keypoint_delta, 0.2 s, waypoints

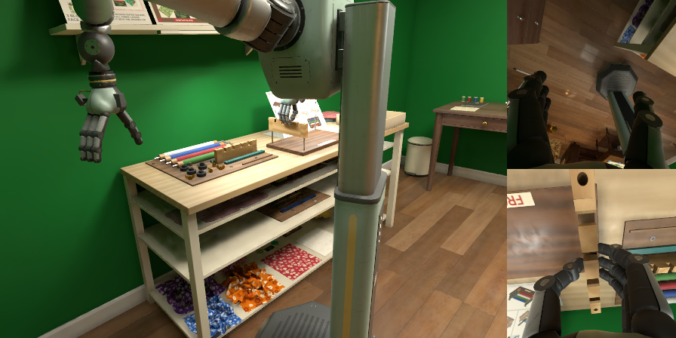R 164 340 1640, -7 100 1, -74 -4 -68, 16, tips 0 -18 145, 23 16 146, 0 16 147, -23 16 147. L -355 209 789, 0 100 0, 45 0 89, 126, tips 0 76 145, 23 -74 147, 0 -74 147, -23 -74 147. Base. Camera 503, -2 34 94, 100 5 0

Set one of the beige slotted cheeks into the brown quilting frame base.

R501502502488500487510501507t500519492i500490496m500489496r500489496 L500500499500500501500500501
